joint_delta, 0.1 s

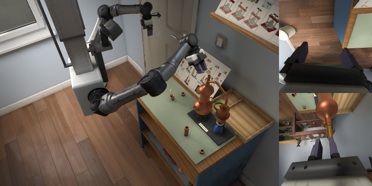R joints 130 27 -116 72 -96 105 -81, 626 -300 1267, 24 -60 -76, 93 37 0, 22. L joints 132 49 -116 91 117 -98 38, 517 326 1190, 0 0 -100, 0 -100 0, 94. Torso joints 278. Base. Camera 78 -1116 2115, 15 67 -73, 95 -30 -8

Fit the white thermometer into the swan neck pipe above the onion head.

R502499495610499494583503 L501500500499500499500500 B500500500
